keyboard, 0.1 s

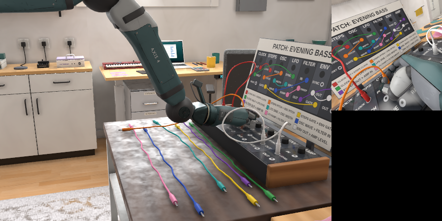R 237 305 963, 49 36 79, 85 -1 -53, 0, tips 21 36 106, 19 55 108, 7 45 62. Camera 1188, 0 28 96, 100 1 0

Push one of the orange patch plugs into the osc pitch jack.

> f2
